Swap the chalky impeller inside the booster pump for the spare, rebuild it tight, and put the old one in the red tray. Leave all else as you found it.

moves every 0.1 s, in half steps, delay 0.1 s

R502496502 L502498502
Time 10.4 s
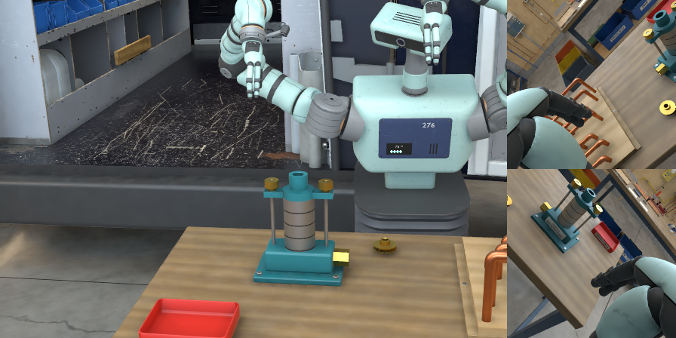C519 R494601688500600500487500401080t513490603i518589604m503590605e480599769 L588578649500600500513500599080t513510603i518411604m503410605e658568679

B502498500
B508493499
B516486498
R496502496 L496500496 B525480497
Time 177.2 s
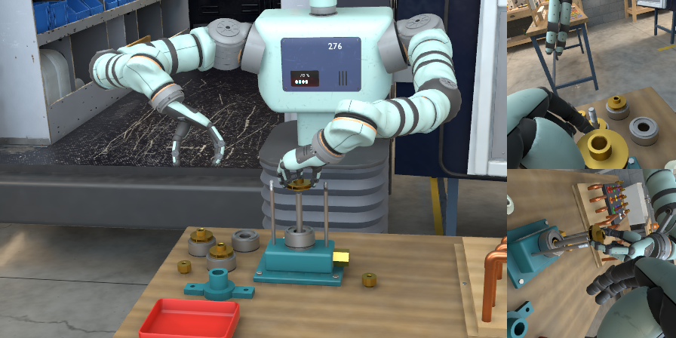C519 R465612586496591458600500490063t513501604i518577605m503577605e412581669 L512624583501584554600500499025t512487604i512436605m505462552e584593611

L502506504510500499500
L504506504
L504506502
L504506502
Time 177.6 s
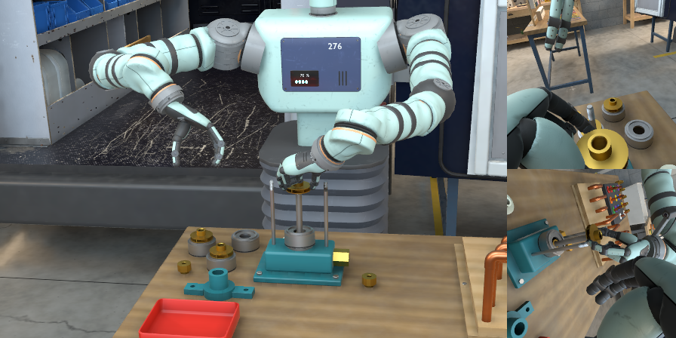C519 R465612585496591458600500490063t513501604i518577605m503577605e412582668 L512626583501581559600499498025t512487604i512436605m505462552e582594611

hold
hold
hold
L502514502
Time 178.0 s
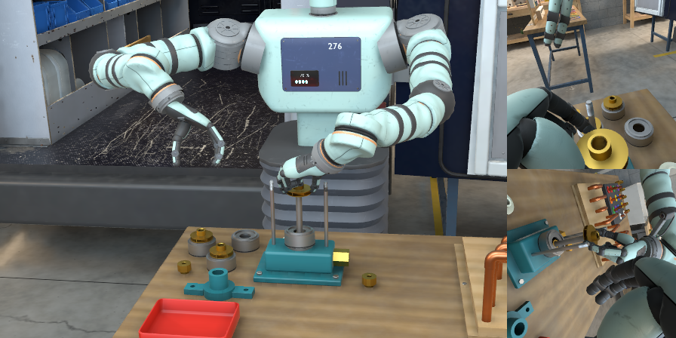C519 R465612585496591458600500490063t513501604i518577605m503577605e412581669 L512627583501581559600499498025t512487604i512436605m505462552e581594611

L502534502
L504542504
L504546502
L502548502
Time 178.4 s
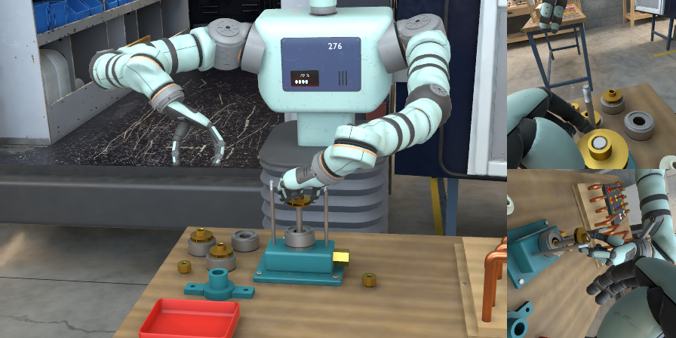C519 R465612586496591458600500490063t513501604i518577605m503577605e412582668 L512634583501581559600500499025t512487604i512436605m505462552e580597613

L504546504
L504536504
L504524502
L502514502
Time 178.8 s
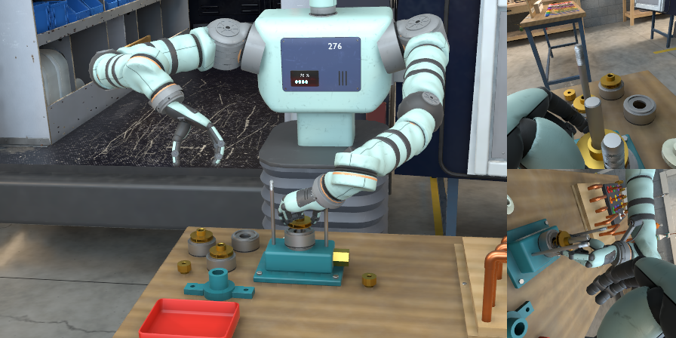C519 R465612585496591458600500490063t513501604i518577605m503577605e412582668 L512644583501581559600500498025t511487604i512436605m505462552e576601614

L504508502
L504504504
hold
hold
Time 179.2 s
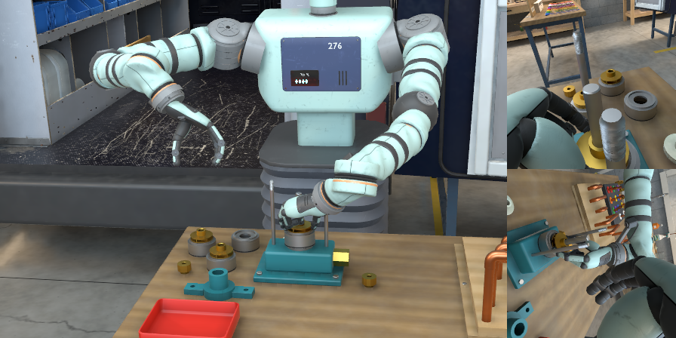C519 R465612586496590458600500490063t513501604i518577605m503577605e412582668 L512646583501581559600500499025t513487604i512436605m505462552e574601615

L504494504
L504488504
L504488504
hold
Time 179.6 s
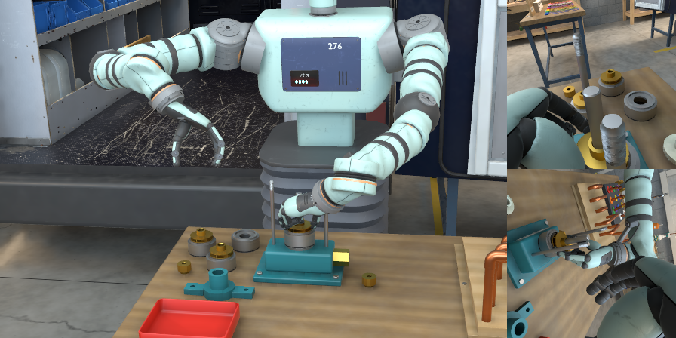C519 R465612585496591458600500490063t513501604i518577605m503577605e412582668 L512646583502581559600499498025t512487604i512436605m505462552e575601615

hold
hold
hold
hold
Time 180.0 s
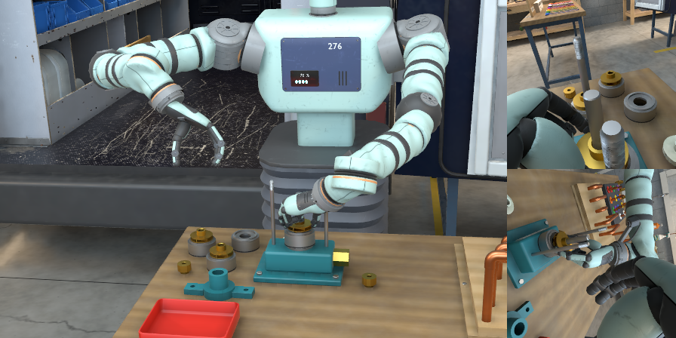C519 R465612586496591458600500490063t513501604i518577605m503577605e412581669 L512645583501581559600499498025t512487604i512436605m505462552e576601615

hold
L504494504
hold
hold
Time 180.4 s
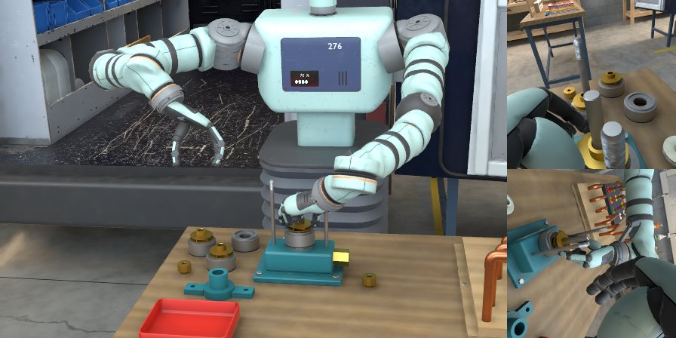C519 R465612585496591458600500490063t513501604i518577605m503577605e412582668 L512645583501581559600499498025t512487604i512436605m505462552e576601615

hold
L504500504
L502506504
L502506504
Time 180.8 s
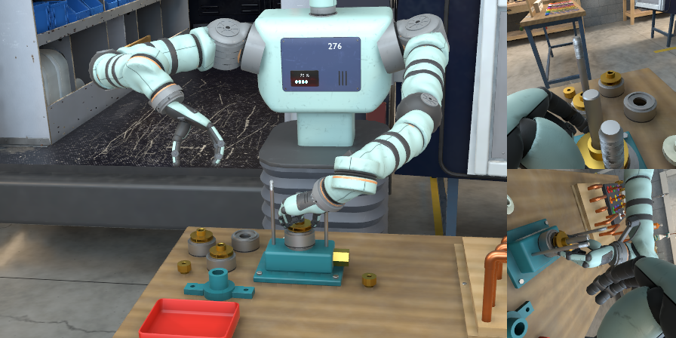C519 R465612585496591458600500490063t513501604i518577605m503577605e412581669 L512646584501581559600499499025t512487604i512436605m505462552e576601615

L504504502
L504504504
hold
hold
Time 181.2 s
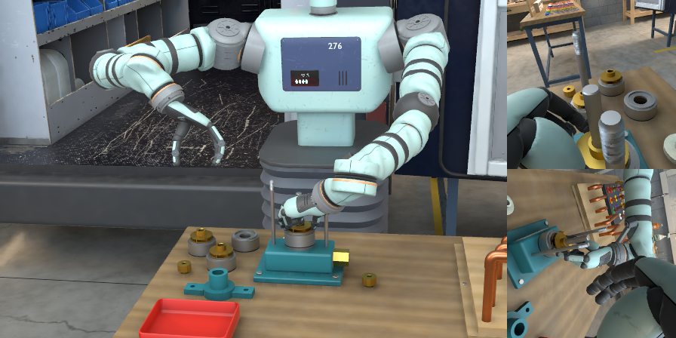C519 R465612586496591458600500490063t513501604i518577605m503577605e412582668 L512646583501581559600500498025t512488604i512437605m505462552e574601615

L504494504
L504486504
L504488504
hold
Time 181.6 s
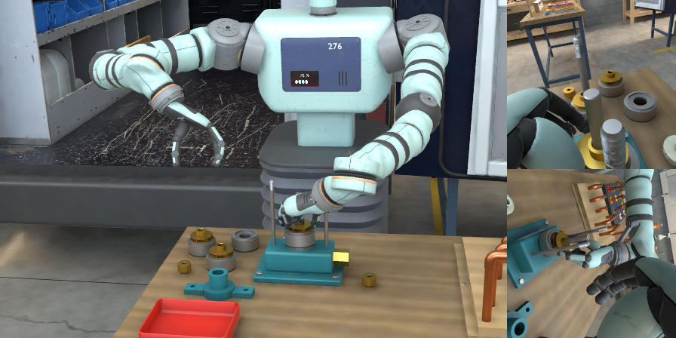C519 R465612585496591458600500490063t513501604i518577605m503577605e412582668 L512645583502581559600499498025t512488604i512437605m505462552e575601615

L504494504
hold
hold
L502500504t503480496
L502506504
